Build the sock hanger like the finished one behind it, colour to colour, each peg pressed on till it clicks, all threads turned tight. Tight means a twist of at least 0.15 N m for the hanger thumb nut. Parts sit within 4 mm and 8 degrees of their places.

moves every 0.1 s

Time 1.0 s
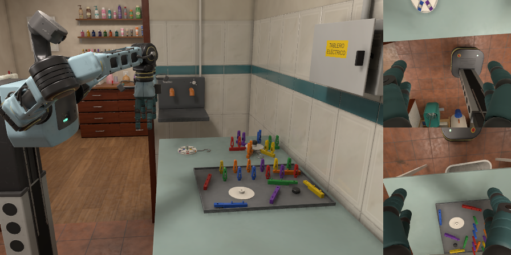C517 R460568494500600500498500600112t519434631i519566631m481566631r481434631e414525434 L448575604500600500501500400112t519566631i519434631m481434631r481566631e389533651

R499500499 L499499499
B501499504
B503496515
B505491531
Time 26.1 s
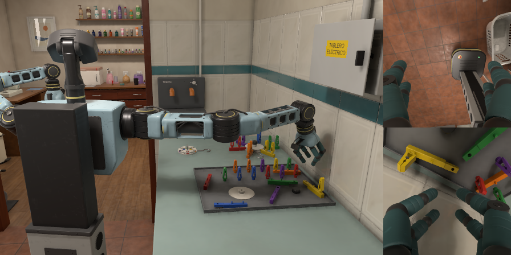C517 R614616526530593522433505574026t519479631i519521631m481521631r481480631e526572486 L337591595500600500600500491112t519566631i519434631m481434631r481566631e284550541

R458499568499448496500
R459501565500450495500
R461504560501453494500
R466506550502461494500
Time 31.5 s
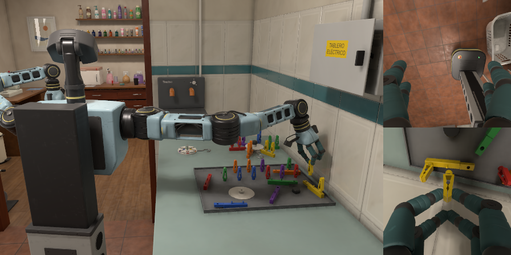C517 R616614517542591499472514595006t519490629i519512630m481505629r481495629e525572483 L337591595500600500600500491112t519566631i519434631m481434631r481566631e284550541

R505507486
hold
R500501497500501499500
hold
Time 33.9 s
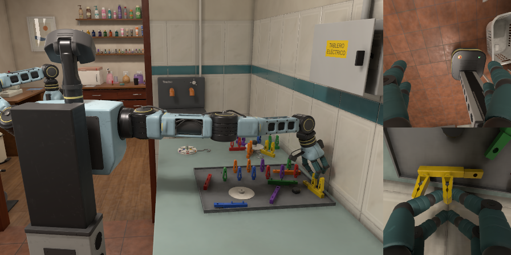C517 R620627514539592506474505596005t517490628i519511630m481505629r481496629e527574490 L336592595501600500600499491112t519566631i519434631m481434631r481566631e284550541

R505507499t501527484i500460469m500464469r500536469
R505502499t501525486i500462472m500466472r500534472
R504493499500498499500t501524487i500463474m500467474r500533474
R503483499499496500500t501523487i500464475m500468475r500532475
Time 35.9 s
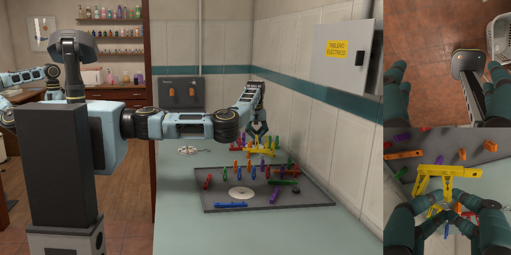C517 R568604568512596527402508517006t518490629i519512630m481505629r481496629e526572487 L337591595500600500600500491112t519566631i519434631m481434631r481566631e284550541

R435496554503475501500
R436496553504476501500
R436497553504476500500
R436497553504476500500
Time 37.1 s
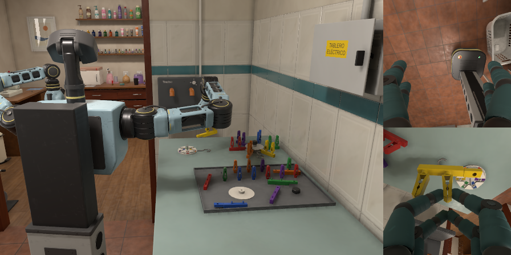C517 R513601617491591541415515449006t518490629i519512630m481505629r481496629e524569519 L337591595500600500600500491112t519566631i519434631m481434631r481566631e284550541

R486498510502495500500i501467478
R493499504i501467478
R497499501501499500500i501467478
Ri501467478
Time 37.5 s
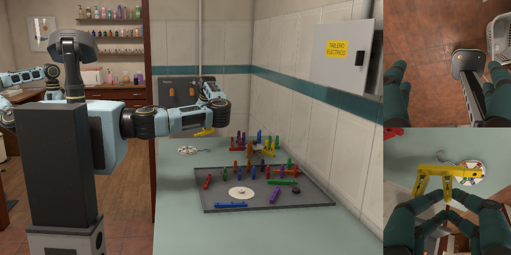C517 R511601620490590542417515446006t518490629i519512630m481505629r481496629e523569522 L337591595500600500600500491112t519566631i519434631m481434631r481566631e284550541

R500499499i501467478
Ri501467478
Ri502467478
Ri502467478
R500500498i502467478
Rt500520489i502467478
Ri502467478
R500499499i502467478
Ri502467478
Ri502467478
Ri502467478
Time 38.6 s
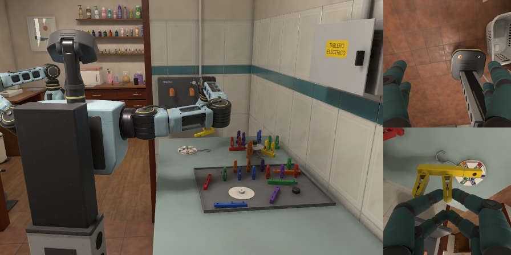C517 R511601620490590542417516446006t518490629i519512630m481505629r481496629e523569522 L337591595500600500600500491112t519566631i519434631m481434631r481566631e284550541

R499500501i502467478
R498501504499500501500i502467478
R497504511499499502500i502467478
R495507520498499503500i502467478
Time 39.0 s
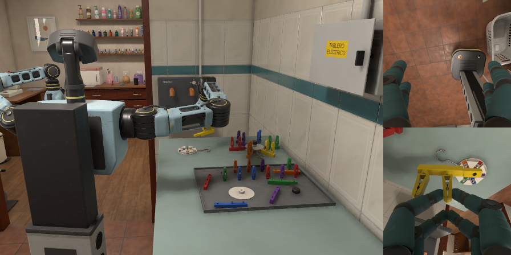C517 R511602622488590541417514446006t518490629i519512630m481505629r481496629e523569524 L337591595500600500600500491112t519566631i519434631m481434631r481566631e284550541

R493509528498498503500i502467478
R492511534498498504500i502467478
R491513536498498504500i502467478
R492516536498498504500i502467478
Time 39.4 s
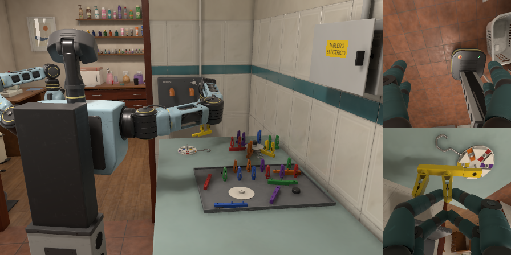C517 R509606633483591538418508443006t518490629i519512630m481505629r481496629e518569535 L337591595500600500600500491112t519566631i519434631m481434631r481566631e284550541

R493521530498498504500i502467478
R494527523i502467478
R496533514i502467478
R498535507500500501500i502467478
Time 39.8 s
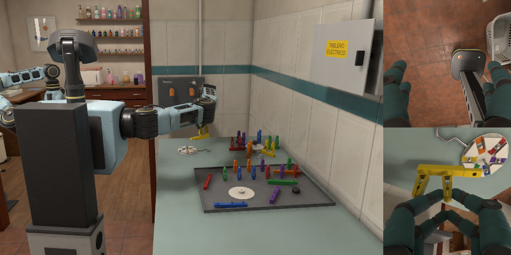C517 R507615641479591536419505442006t518490629i519512630m481505629r481496629e511572544 L337591595500600500600500491112t519566631i519434631m481434631r481566631e284550541

R499533502i502467478
R500525499i502467478
R500516498i502467478
R500508498i502467478
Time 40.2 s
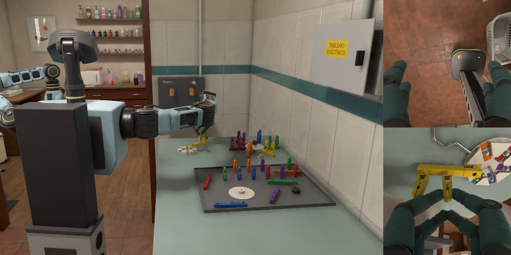C517 R507624641479591536419504442006t518490629i519512630m481505629r481496629e510575545 L337591595500600500600500491112t519566631i519434631m481434631r481566631e284550540

Ri502467478
Ri502467478
Ri503467478
Ri503467478
Ri503467478
R499500499i503467478
R498501499500500499500i503467478
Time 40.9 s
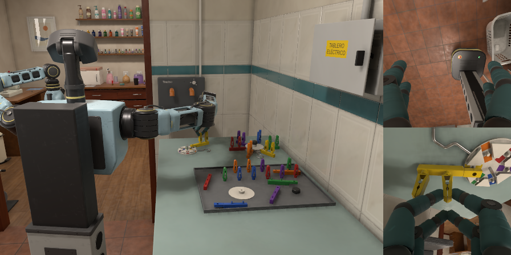C517 R507624641479591536419504442006t518490629i519512630m481505629r481496629e510576545 L337591595500600500600500491112t519566631i519434631m481434631r481566631e284550541

R498503499i503467478
R498505499i503467478
R499506499i503467478
R499507499500501500500i503467478
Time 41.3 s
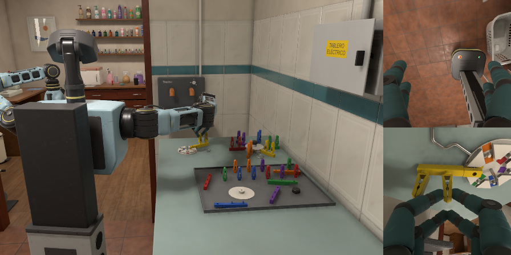C517 R506626641480591536419505442006t518490629i519512630m481505629r481496629e510576545 L337591595500600500600500491112t519566631i519434631m481434631r481566631e284550541

R500506498500502500500i503467478
R500506497500503500500i503467478
R500504497500503500500i503467478
R501502498500503500500i503467478
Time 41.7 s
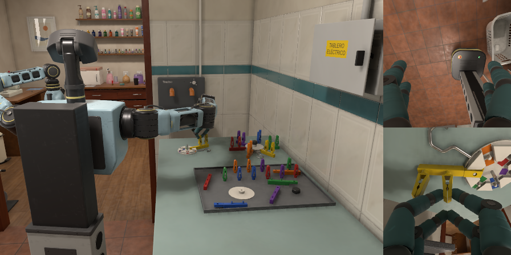C517 R507628641481591537417505445006t518490629i519512630m481505629r481496629e510577544 L337591595500600500600500491112t519566631i519434631m481434631r481566631e284550541

Ri503467478
Ri503467478
R500501499i503467478
Ri503467478
Ri503467478
Ri503467478
R500499499i503467478
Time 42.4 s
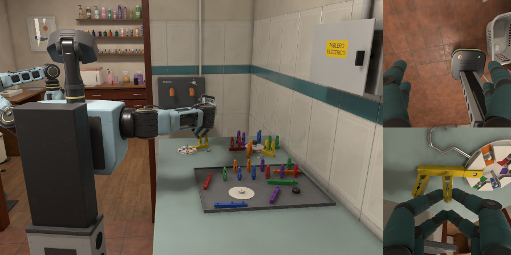C517 R507628641481591537416504446006t518490629i519512630m481505629r481496629e511577544 L337591595500600500600500491112t519566631i519434631m481434631r481566631e284550541

Ri503467478
Ri503467478
Ri503467478
R500500499t500513494i502478489m500481489r500519489
R500501498t500502499i500496498m500497498r500503498
Rt500498500i500502500m500502500r500498500
Rt500496500i500504500m500505500r500495500
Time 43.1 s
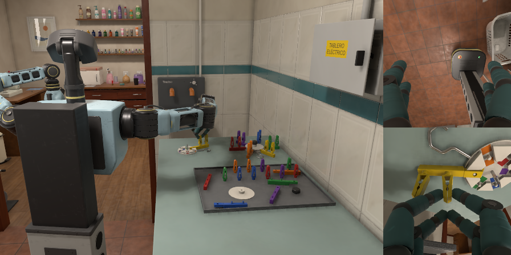C517 R507628641481591537416505446010t518488629i519514630m481507629r481493629e511577544 L337591595500600500600500491112t519566631i519434631m481434631r481566631e284550541

Rt500494500i500505500m500510500r500490500
Rt500492501i500506500m500510501r500489501
Rt500495502i500504501m500509502
Rr500494502
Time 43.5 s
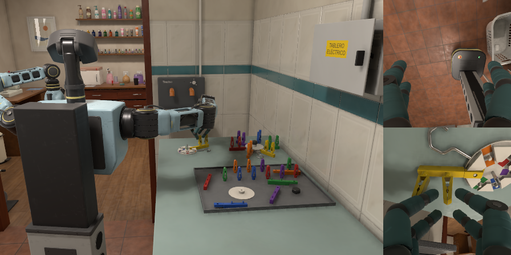C517 R507628641481591537416504446023t518480630i519519631m481517630r481483630e511577544 L337591595500600500600500491112t519566631i519434631m481434631r481566631e284550541

Rr500497501
Rt501500500
R499499499
hold
R498498498
R498495498
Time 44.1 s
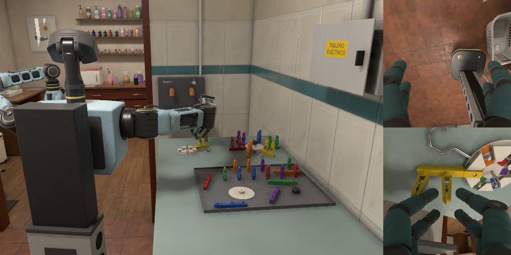C517 R506628641481591537416504446024t519480631i519520631m481519631r481481631e511577544 L337591595500600500600500491112t519566631i519434631m481434631r481566631e284550541

R500491497
R502486495500498498500
R507482491500494497500
R514480483499490495500
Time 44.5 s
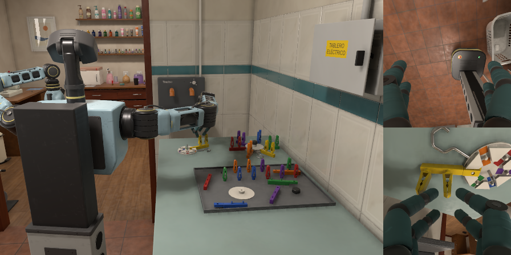C517 R508624639482592536418506443024t519480631i519520631m481519631r481481631e512576543 L337591595500600500600500491112t519566631i519434631m481434631r481566631e284550541

R523481473498487493500t500499500i500501500m500501500r500498500
R533485461497484491500
R540491452496481490500m500501500r500499500
R545496446496480490500m500501500
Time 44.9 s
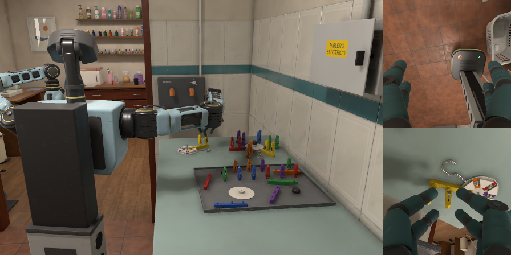C517 R518619627485594530431512429025t519479631i519521631m481520631r481479631e517574535 L337591595500600500600500491112t519566631i519434631m481434631r481566631e284550541

R548499443495479490500
R550501441495479491500
R551501440494479491500
R551501439494479491500
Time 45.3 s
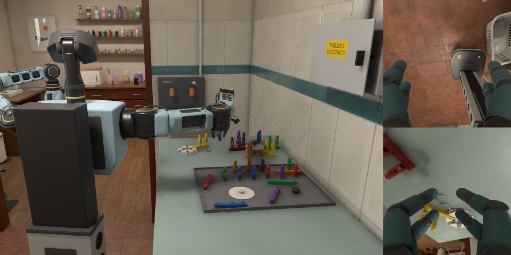C517 R534620607489597522451514414025t519479631i519521631m481521631r481479631e524573522 L337591595500600500600500491112t519566631i519434631m481434631r481566631e284550541

R551501439494479491500
R551501439494478492500
R551501440493478493500
R551501440493478493500
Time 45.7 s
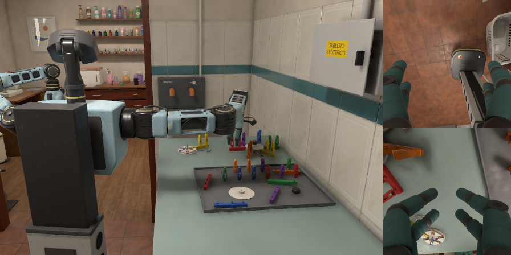C517 R550620587493599513474511404025t519479631i519521631m481521631r481479631e527573510 L337591595500600500600500491112t519566631i519434631m481434631r481566631e284550541

R551501440493479493500
R550501441493479494500
R547501444493481494500
R541502451494483496500
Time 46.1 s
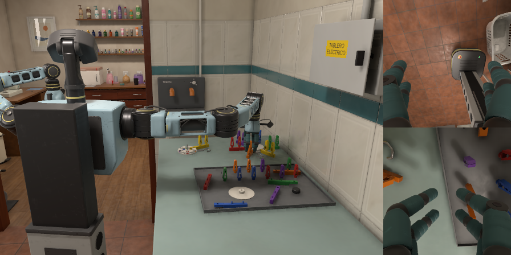C517 R566621568498600505497505400025t519479631i519521631m481521631r481479631e527572501 L337591595500600500600500491112t519566631i519434631m481434631r481566631e284550541

R533503461495486496500
R522503473496490497500
R514503482497494498500
hold
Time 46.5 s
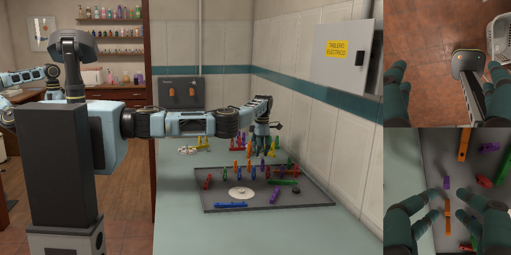C517 R574622559500600500509500400025t519479631i519521631m481521631r481479631e527572498 L337591595500600500600500491112t519566631i519434631m481434631r481566631e284550541

hold
R500499498
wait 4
R498499500
hold
R498499500
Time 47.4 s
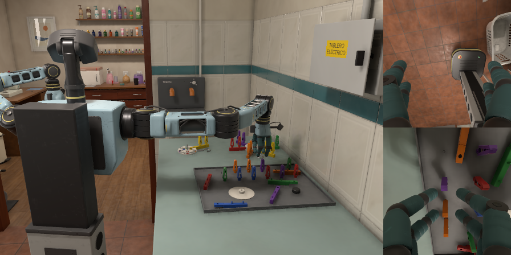C517 R574622559500600500509500400025t519479631i519521631m481521631r481479631e527572498 L337591595500600500600500491112t519566631i519434631m481434631r481566631e284550541

hold
hold
R498502500500499500500
R497507501
R495513501
